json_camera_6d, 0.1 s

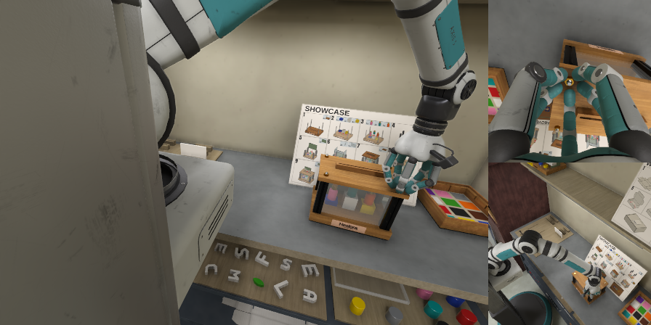R 417 60 599, -6 89 46, -49 -43 76, 21, tips 0 -18 146, 18 -6 147, 11 15 146, -11 15 146, -18 -6 146. Base. Camera 486, 6 -89 -46
{"arm": {"position": [0.417, 0.060, 0.599], "rotation": [-0.872, 0.178, -0.456, -0.485, -0.429, 0.762], "gripper": 0.021, "thumb": [0.000, -0.018, 0.146], "index": [0.018, -0.006, 0.147], "middle": [0.011, 0.015, 0.146], "ring": [-0.011, 0.015, 0.146], "little": [-0.018, -0.006, 0.146]}, "base": [0.000, 0.000, 0.000]}

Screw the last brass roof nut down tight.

{"arm": {"position": [0.418, 0.063, 0.601], "rotation": [-0.895, 0.155, -0.418, -0.441, -0.438, 0.783], "gripper": 0.014, "thumb": [0.000, -0.014, 0.146], "index": [0.013, -0.004, 0.146], "middle": [0.008, 0.012, 0.146], "ring": [-0.009, 0.012, 0.146], "little": [-0.014, -0.005, 0.146]}, "base": [0.000, 0.000, 0.000]}
